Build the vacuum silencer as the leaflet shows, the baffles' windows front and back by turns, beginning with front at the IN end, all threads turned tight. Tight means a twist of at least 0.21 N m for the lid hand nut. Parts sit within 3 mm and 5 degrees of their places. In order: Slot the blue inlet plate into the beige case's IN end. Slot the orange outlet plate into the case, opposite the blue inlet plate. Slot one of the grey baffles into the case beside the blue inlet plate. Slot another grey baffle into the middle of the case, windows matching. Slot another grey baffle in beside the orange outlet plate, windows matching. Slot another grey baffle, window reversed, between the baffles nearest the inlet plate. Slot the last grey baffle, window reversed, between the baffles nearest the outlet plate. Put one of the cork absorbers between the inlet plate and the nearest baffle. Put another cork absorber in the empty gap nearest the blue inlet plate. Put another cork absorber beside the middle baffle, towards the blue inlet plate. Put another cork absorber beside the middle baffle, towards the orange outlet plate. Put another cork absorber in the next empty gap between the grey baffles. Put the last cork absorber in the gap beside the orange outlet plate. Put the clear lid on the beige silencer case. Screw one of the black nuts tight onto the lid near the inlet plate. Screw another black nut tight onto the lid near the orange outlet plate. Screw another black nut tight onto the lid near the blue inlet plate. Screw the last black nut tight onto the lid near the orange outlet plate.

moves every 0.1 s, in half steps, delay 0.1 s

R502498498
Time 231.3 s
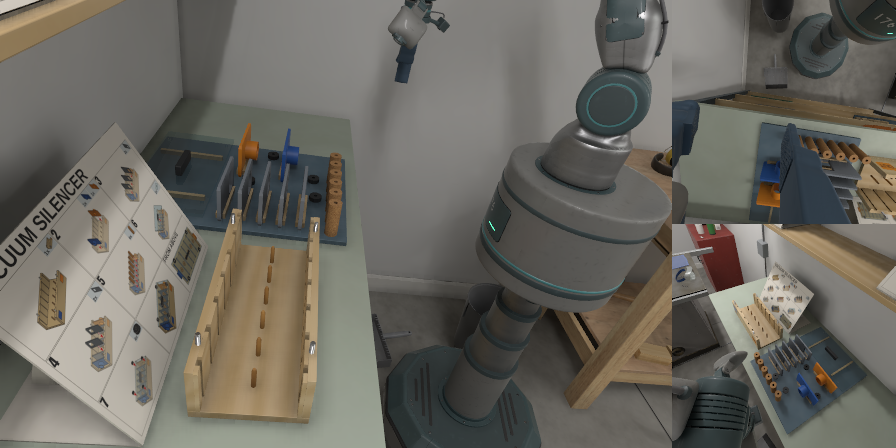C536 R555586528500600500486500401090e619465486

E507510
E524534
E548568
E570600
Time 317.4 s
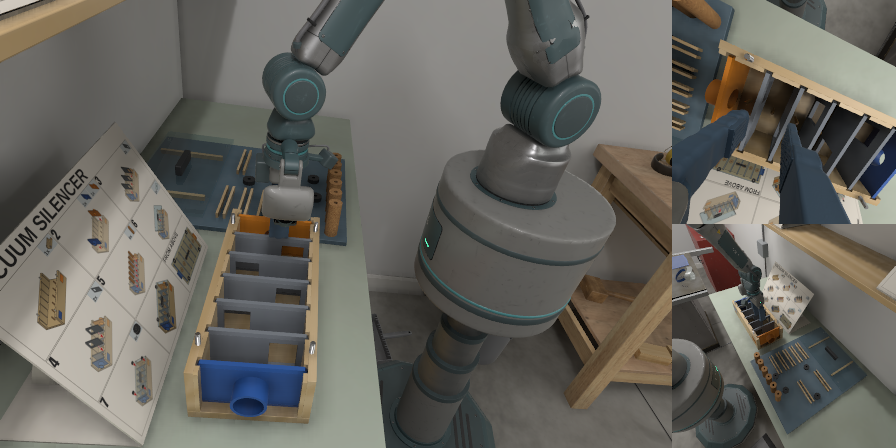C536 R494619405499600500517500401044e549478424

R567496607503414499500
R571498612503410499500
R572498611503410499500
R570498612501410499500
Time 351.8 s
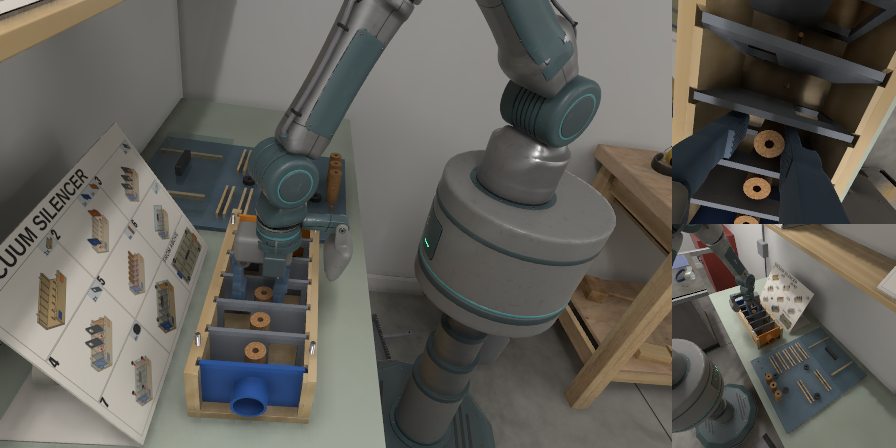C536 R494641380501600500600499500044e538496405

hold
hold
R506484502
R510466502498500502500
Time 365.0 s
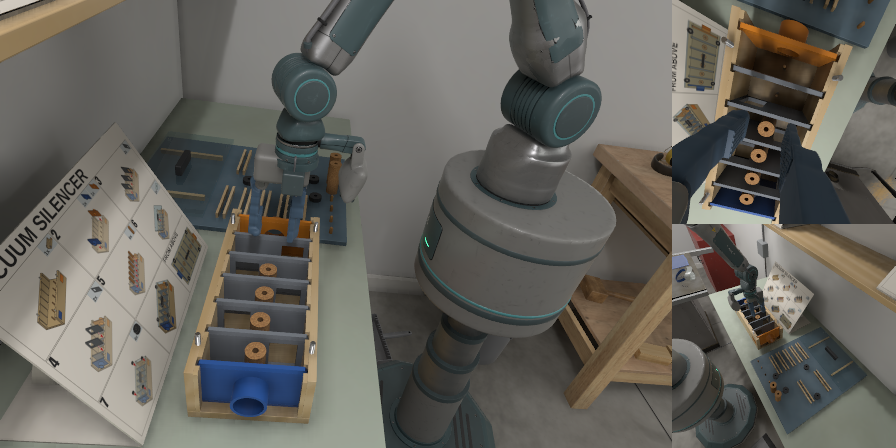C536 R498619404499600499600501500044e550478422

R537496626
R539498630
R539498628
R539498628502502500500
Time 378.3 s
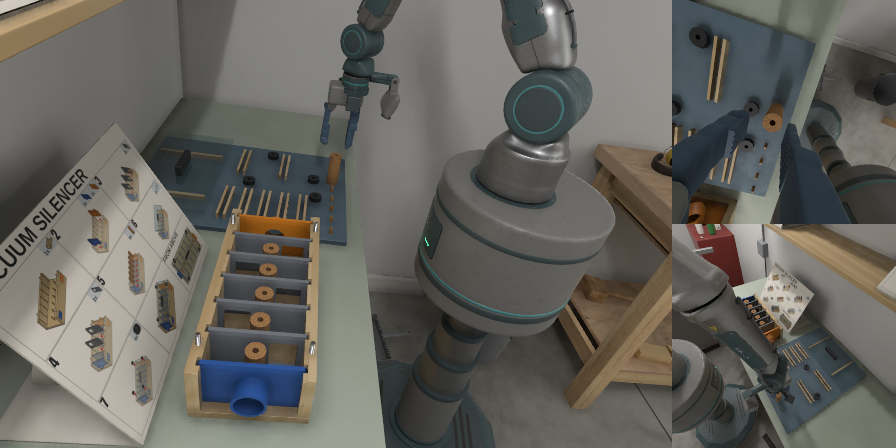C536 R525627509500600499600500498044e560478482

hold
hold
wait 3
R502498496
R502498494
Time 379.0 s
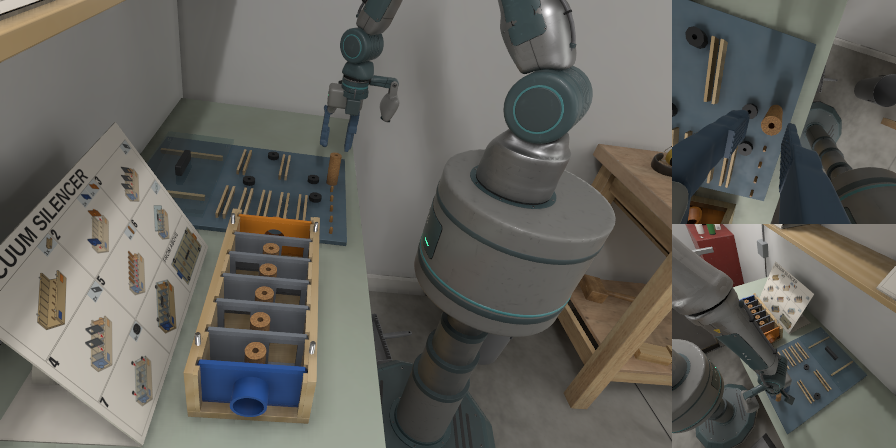C536 R525628510500600500600500498044e559479482

hold
hold
hold
R502508496
R502522496
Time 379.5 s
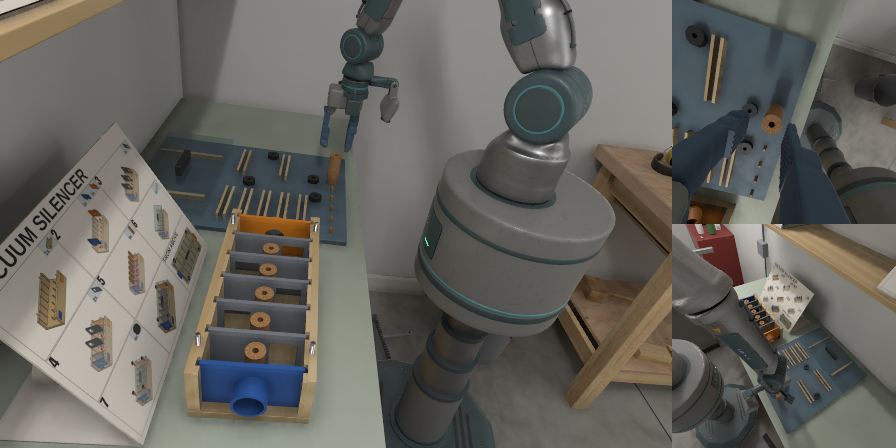C536 R525628509500600500600500498044e559479482

R502540496
R500550498
R498546498
R496530498
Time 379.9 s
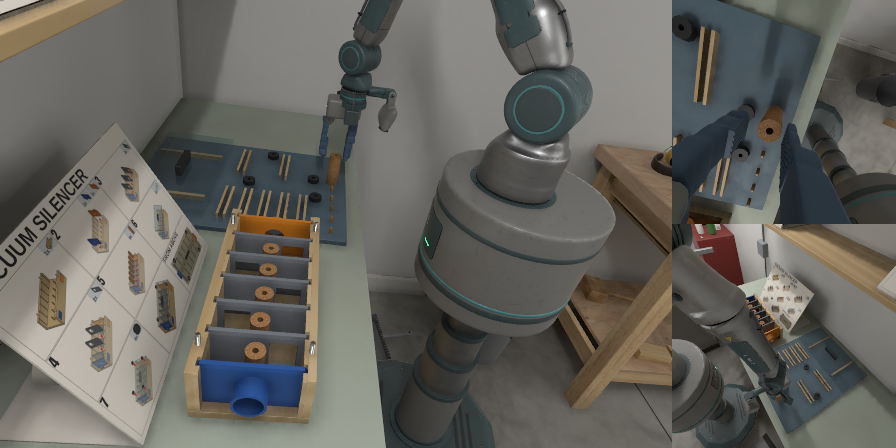C536 R525636509500600500600500498044e554484486

R498512496
hold
hold
R502498498500500500460
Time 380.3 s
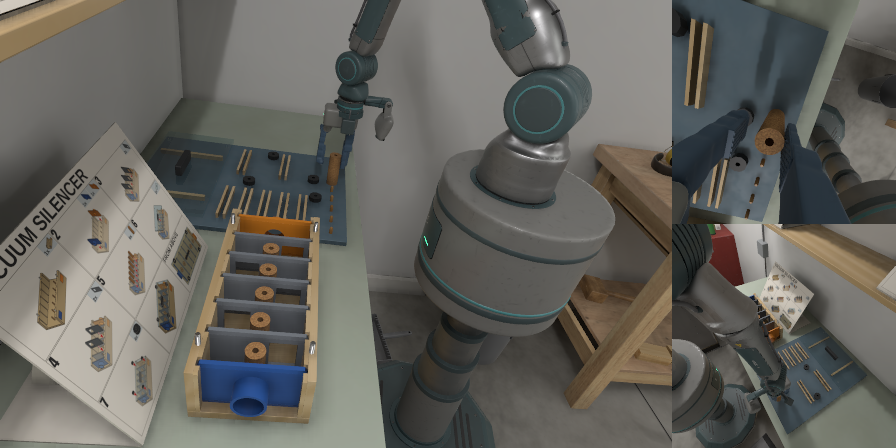C536 R525640509500600500600500498044e551487487

R502498498500500500460
R502498498500500500460
R502496498500500500471
hold
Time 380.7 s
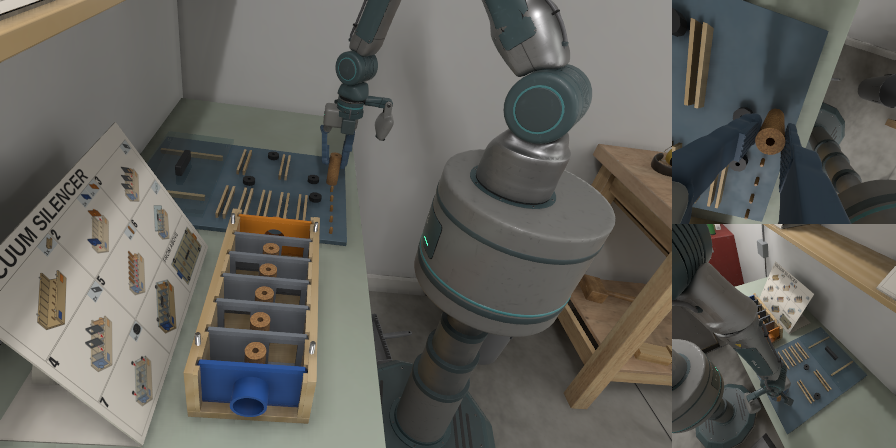C536 R525640509500600500600500498029e551487487

hold
hold
R502484498
R502468498
R502438498
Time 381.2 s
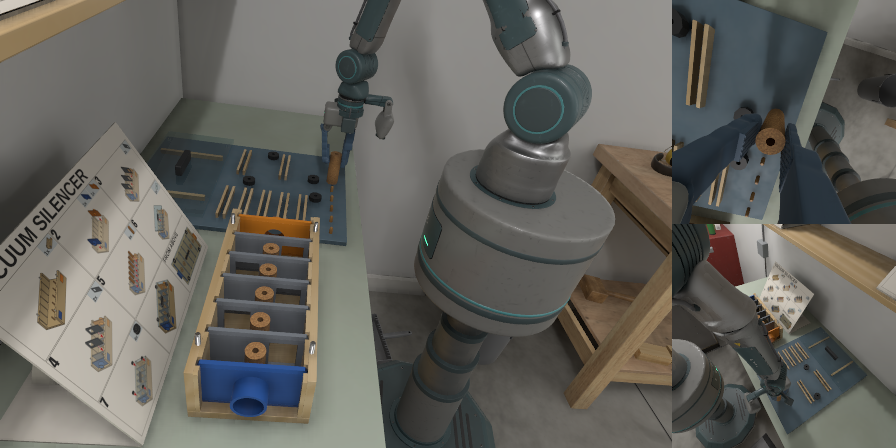C536 R525639509500600500600500498029e552486487

R502412496
R498390488
R492386472
R482402444
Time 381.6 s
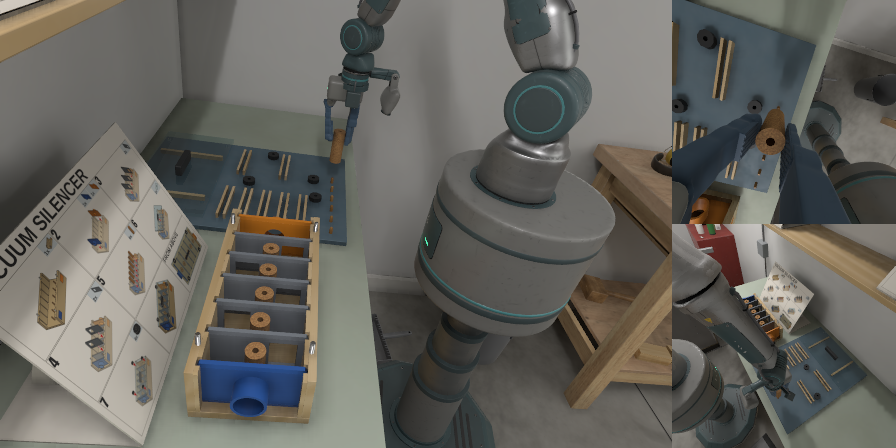C536 R524620507500600500600500498029e561476479

R473430418
R463462392498498500500
R459484378
R455496372
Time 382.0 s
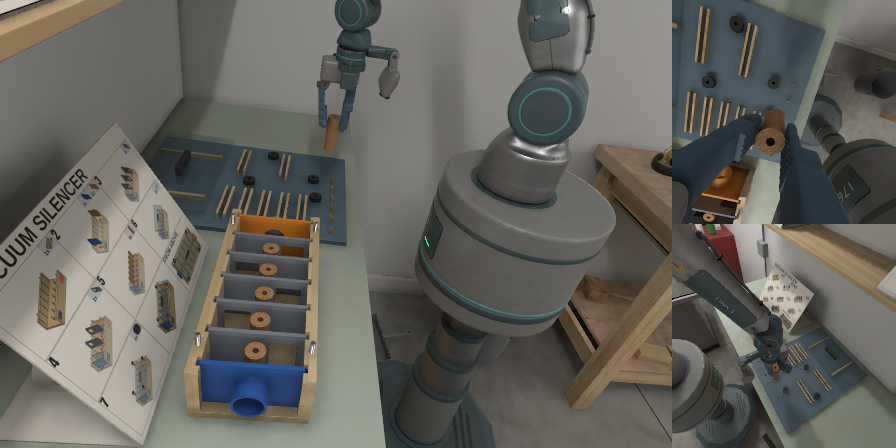C536 R518608490500600501600500499029e569468465

R456500370
R456500368
R458500368
R458498370496498500500
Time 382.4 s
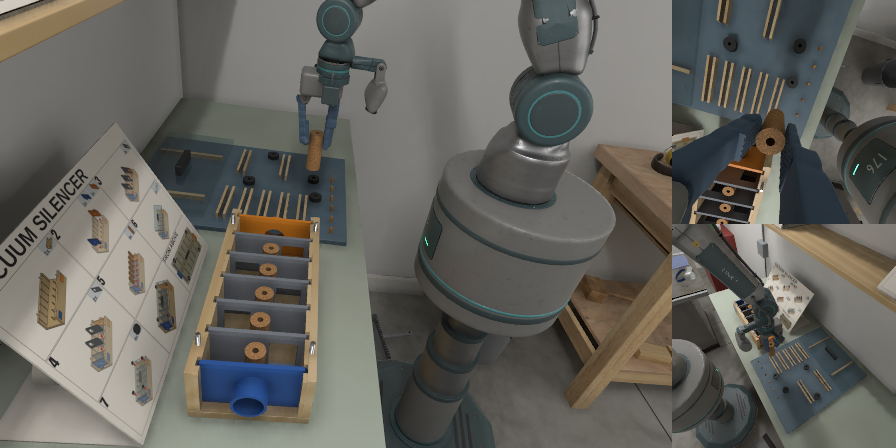C536 R508608464500600501600500499029e565468453

R456498370
R456500370
R459502374498498502500
R465506390
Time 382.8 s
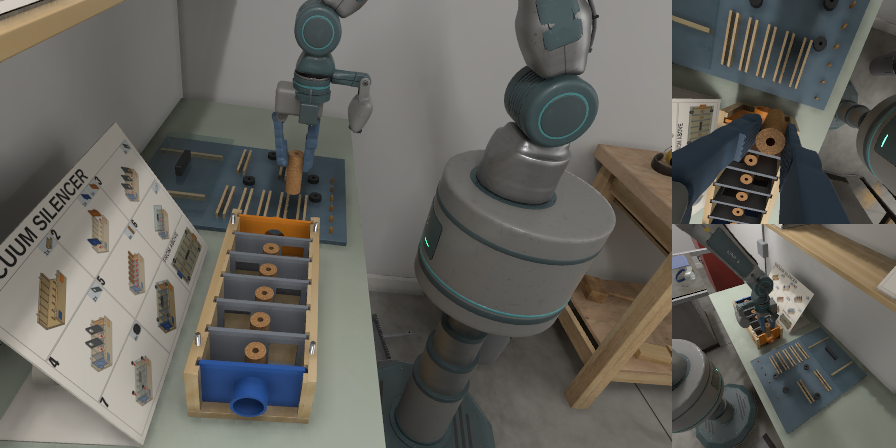C536 R499608438501600501600499500029e560470442

R471512412
R483520446
R492526476
R498522494
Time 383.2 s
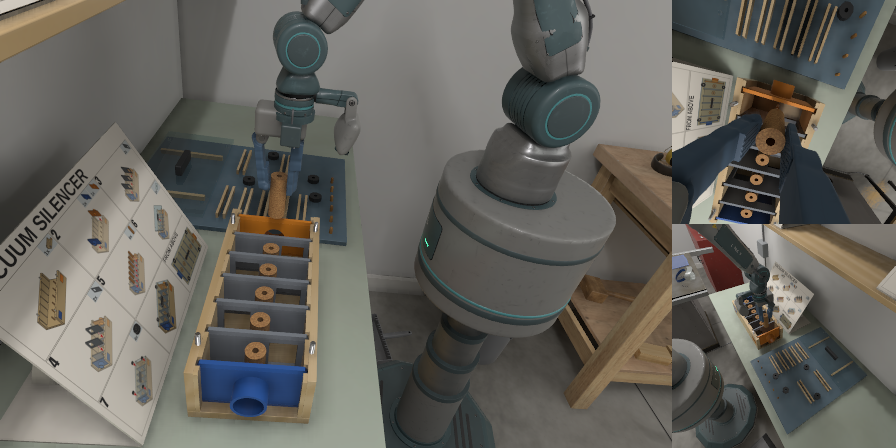C536 R494611423500600501600500501029e555473434

R502516500
R502510500
R502508500
R502504502
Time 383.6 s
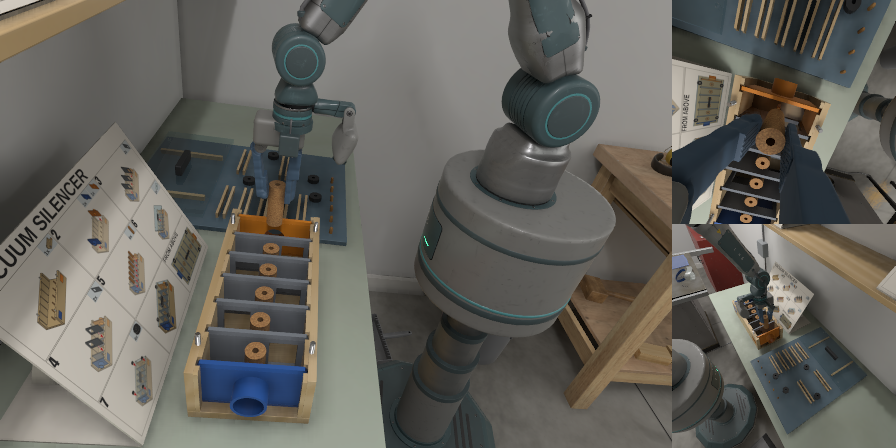C536 R493615422500600500600500501029e552475433

hold
R504498502
hold
hold
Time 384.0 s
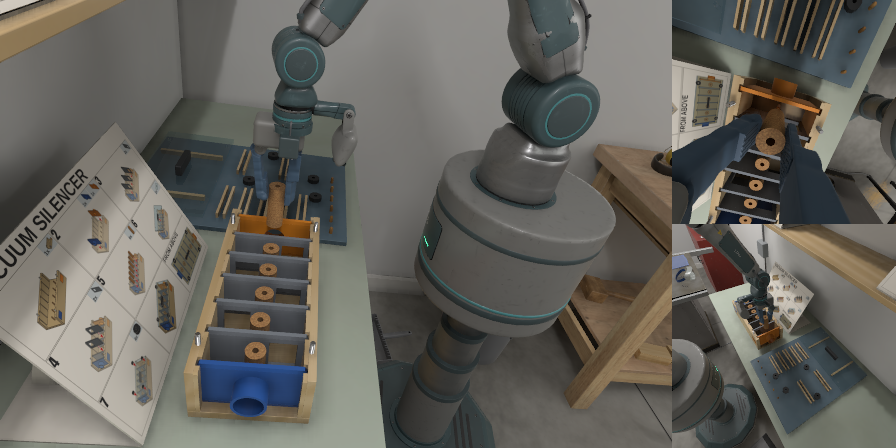C536 R494615422500600500600500501029e551475433

hold
hold
hold
R502498504
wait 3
R504512500
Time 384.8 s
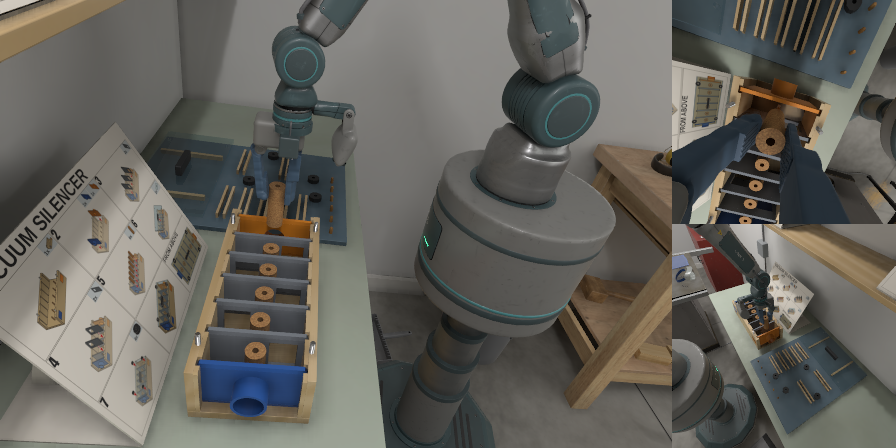C536 R494615423500600500600500501029e551475433

R504530500500500498500
R502550500
R500560500
R502552500
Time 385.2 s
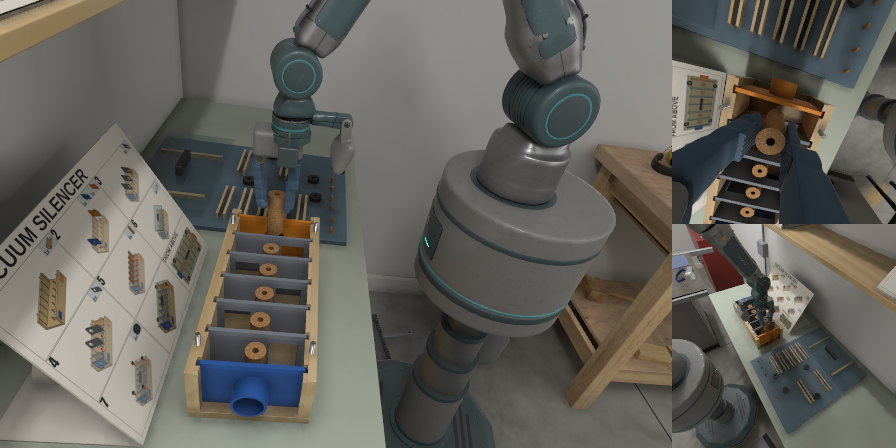C536 R494621422501600500600499501029e547479432

R504534500
R504520502
R502520502
R502534502
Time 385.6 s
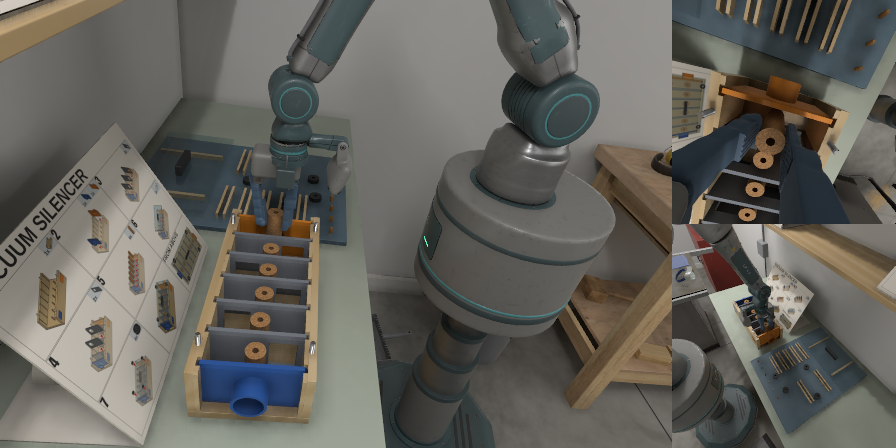C536 R494630422501600500600499501029e541483431

R502546500
R502544500
R502528502
R502512502
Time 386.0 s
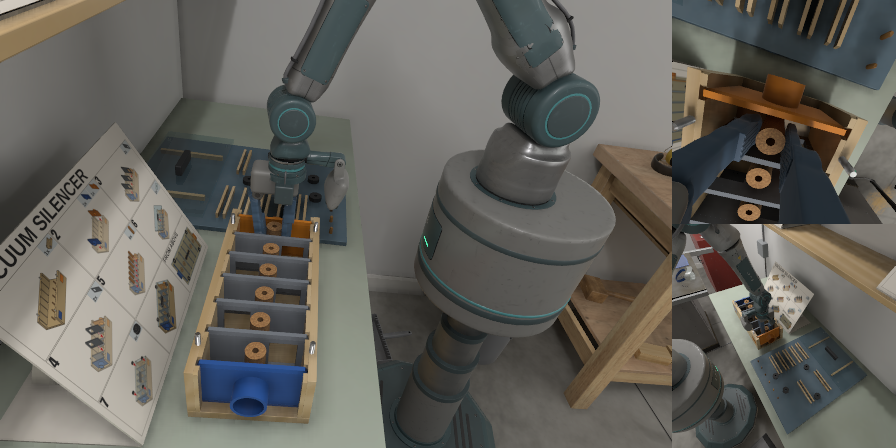C536 R494639422501600500600499501029e535489430

hold
hold
R504502502500500498515
hold
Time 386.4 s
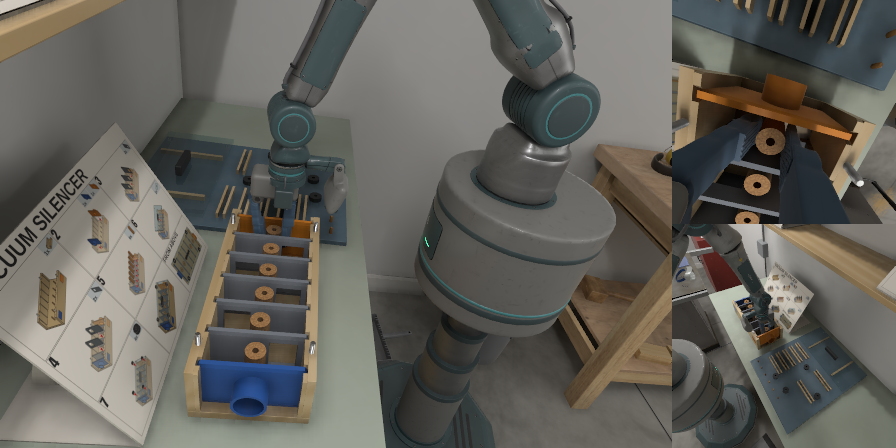C536 R494640422501600500600499501029e534490430

R504502502500500500500
hold
hold
hold
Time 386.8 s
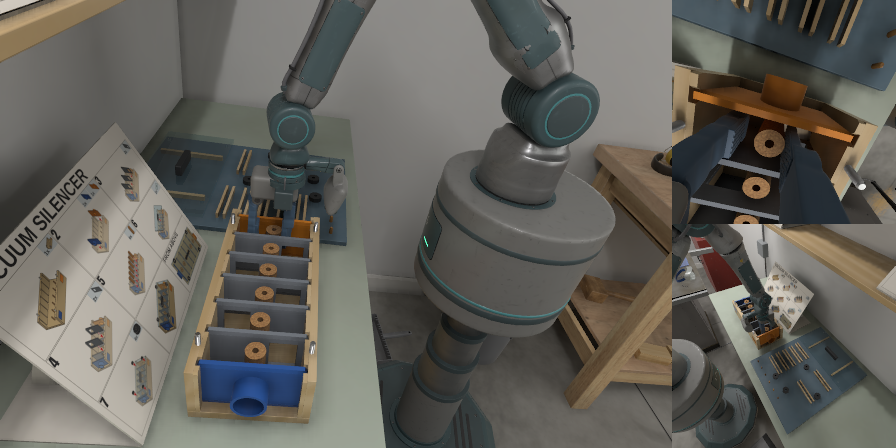C536 R494640422501600500600499501044e534490430

hold
R504486500
R508470500500500502500
R508442502
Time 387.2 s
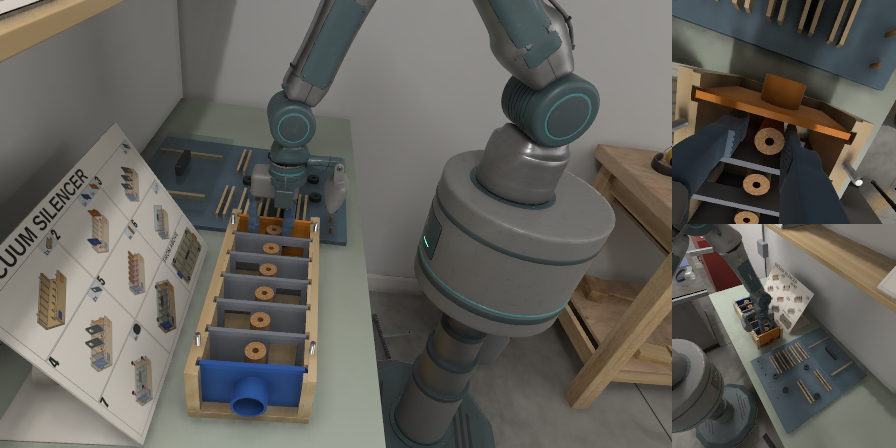C536 R494639422501600500600499501044e535489430

R504420504500500502490
R494410512
R484420524
R461446547
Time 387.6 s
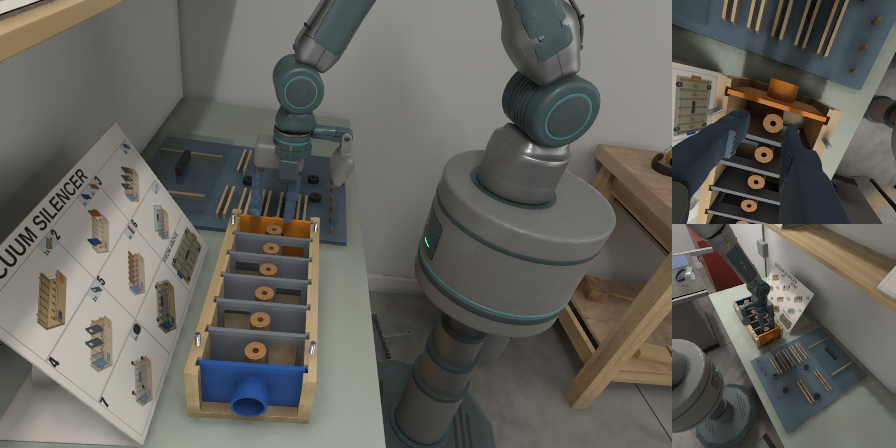C536 R494623424499600500600501501037e544480432

R441470569
R427488587
R420496595
R418498599500502500500
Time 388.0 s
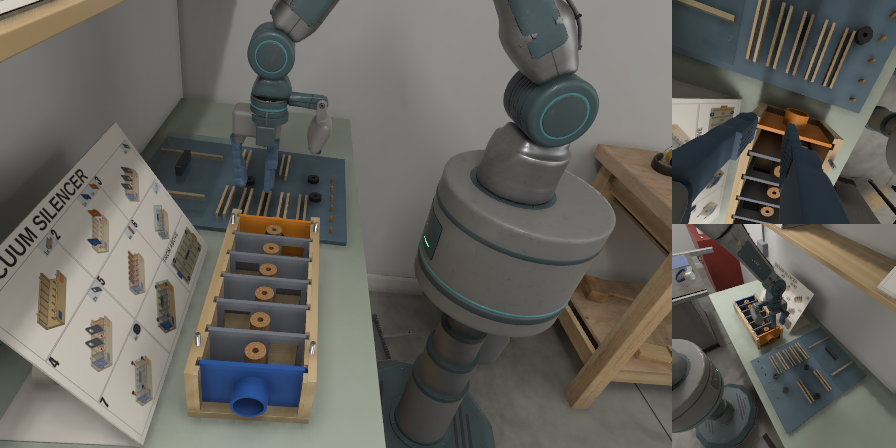C536 R481618438500600499600500501034e544480439

R418498601
R419498599
R417498597
R417498597
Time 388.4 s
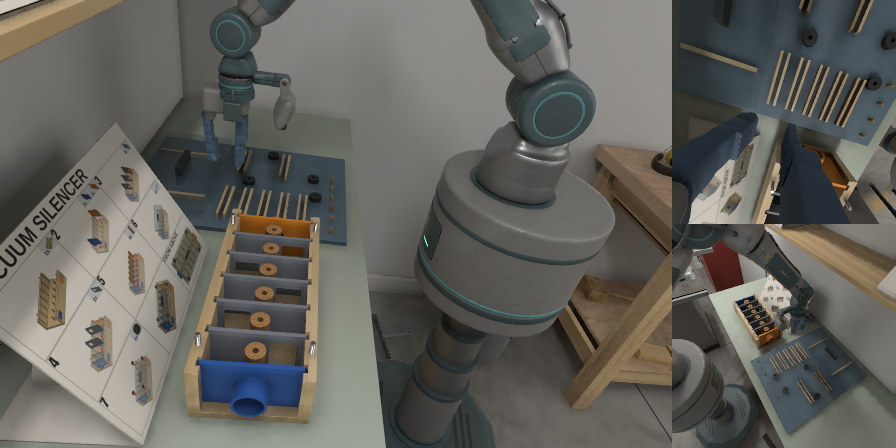C536 R463618458501600499600499500034e535488450

R417498599
R417498597
R417500595502502502500
R419508593
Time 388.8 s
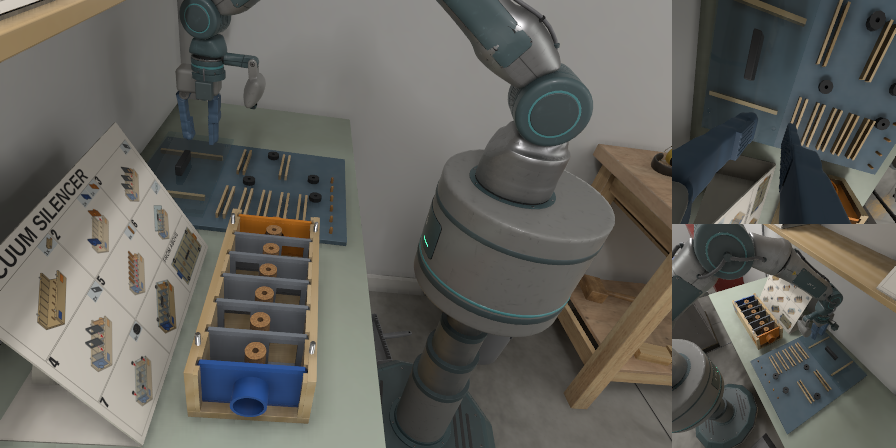C536 R446618479501600499600499500034e525501460

R426520588
R440546570
R456568550
R476576526
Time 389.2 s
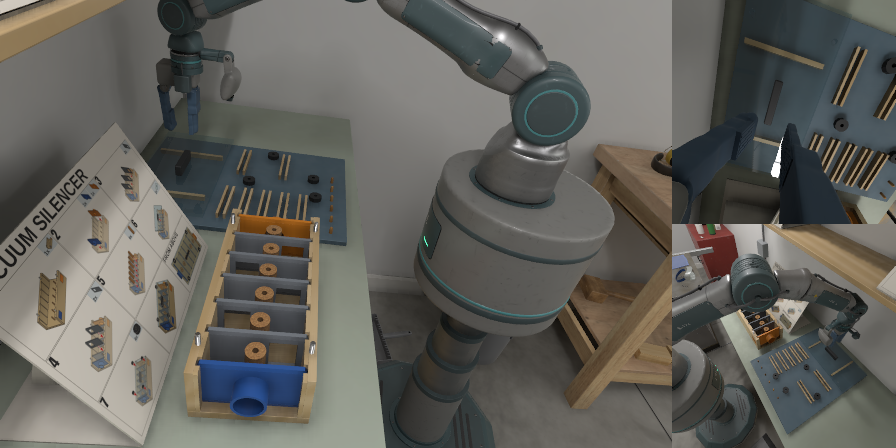C536 R431625496501600499600499499034e516521470

R490566510
R498542498
R502522496
hold
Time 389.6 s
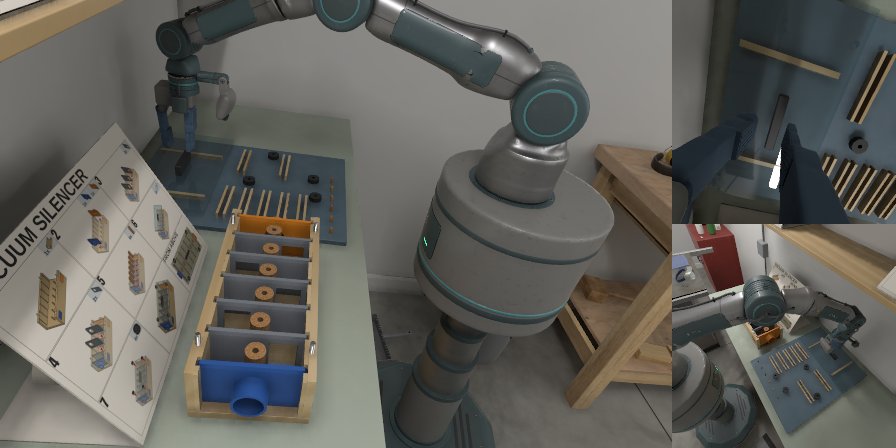C536 R429637498501600499600499499034e512534472

R502502498
R502498498
hold
hold
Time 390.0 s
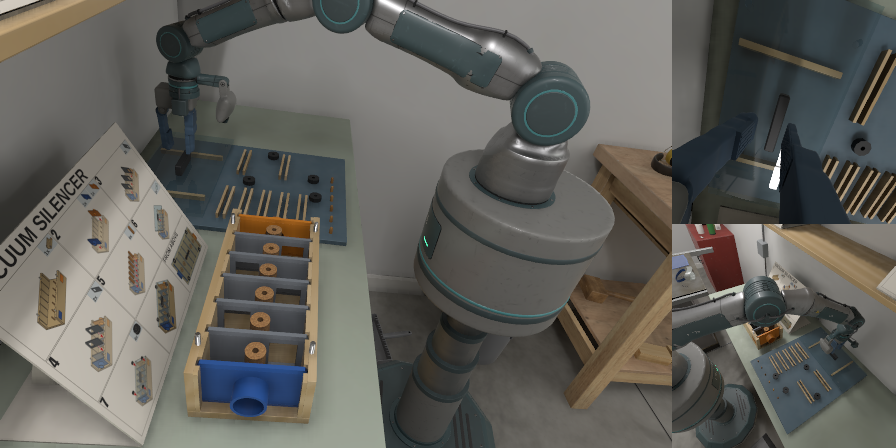C536 R429638498500600499600500499034e512535472

hold
hold
R504496496
R504496494
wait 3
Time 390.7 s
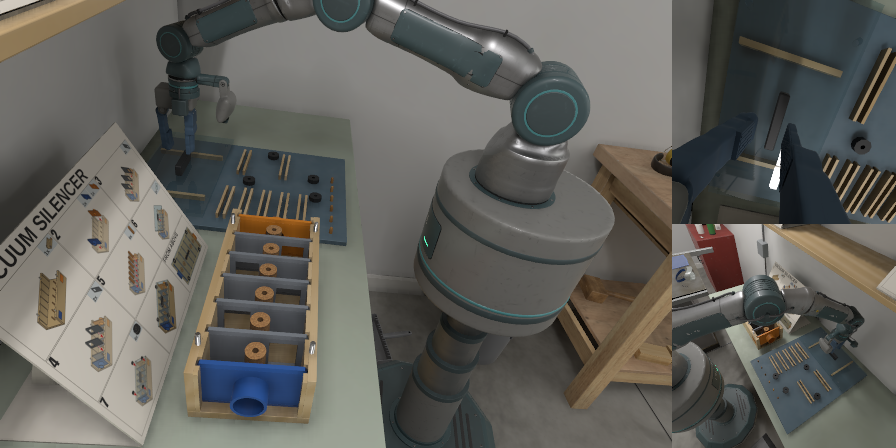C536 R429637498500600499600500499034e512534472

R502506500
R504518500
R504536500
R502546500
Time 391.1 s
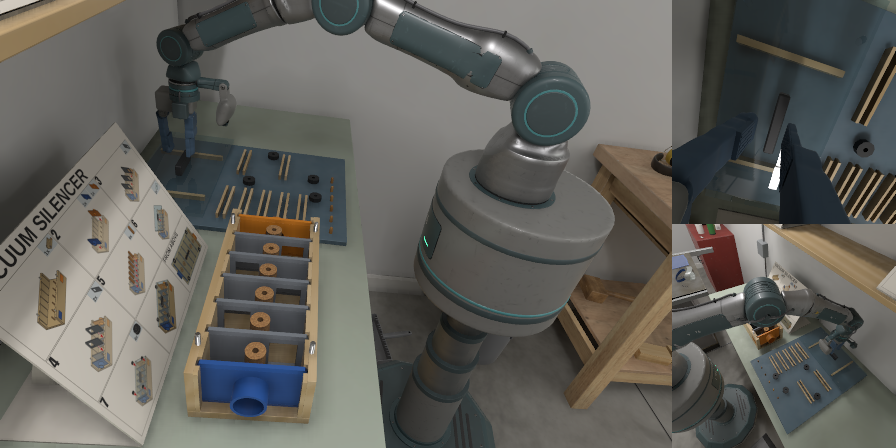C536 R429640498500600499600500499034e512536472

R500542500
R496526500502500502500
R498510498
hold
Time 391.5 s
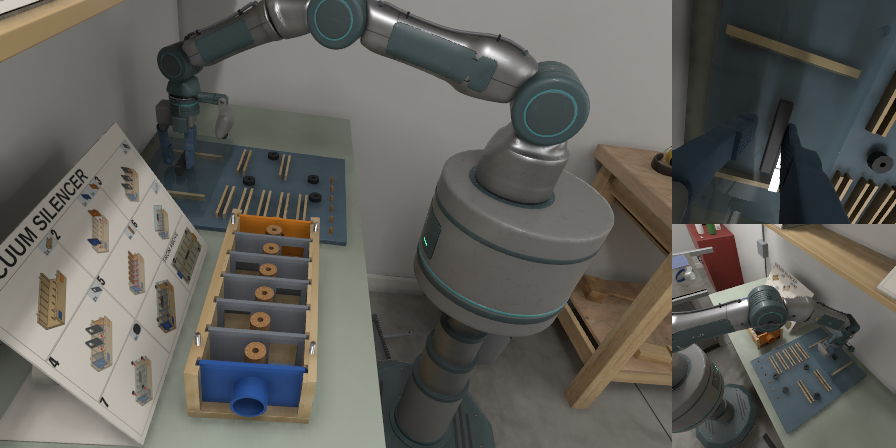C536 R428648498500600500600500499034e511542473

hold
R504496498500500500466
hold
hold
hold
